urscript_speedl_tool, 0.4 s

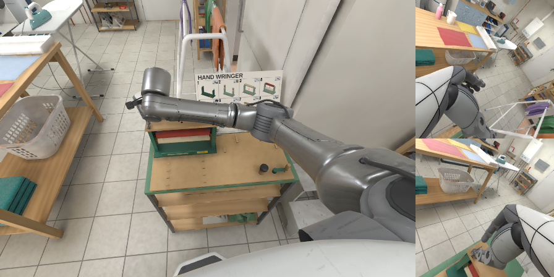R -238 516 502, -8 99 -7, -61 0 79, 8, tips 16 34 134, 16 68 135, 7 47 80, -11 44 71. L -384 111 365, 48 39 78, 86 -37 -34, 104, tips 9 10 133, 25 -112 135, 6 -113 135, -11 -113 131. Base. Head -17 52. Camera 754, 0 79 62, 100 0 0

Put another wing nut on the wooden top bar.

speedl(in_tool([-0.059, -0.031, -0.006, -0.03, 0.03, 0.10]), a=5) # right
rq_move(233) # right
set_thumb([0.000, 0.000, 0.000]) # right
set_index([0.001, -0.001, 0.002]) # right
set_middle([0.000, 0.000, 0.000]) # right
set_ring([0.000, 0.000, 0.000]) # right
speedl(in_tool([0.000, 0.000, 0.000, 0.00, 0.00, 0.00]), a=5) # left
rq_move(0) # left
set_thumb([0.000, 0.000, 0.000]) # left
set_index([0.000, 0.000, 0.000]) # left
set_middle([0.000, 0.000, 0.000]) # left
set_ring([0.000, 0.000, 0.000]) # left
set_base([0.000, 0.000, 0.000])
set_head([0.00, 0.00])
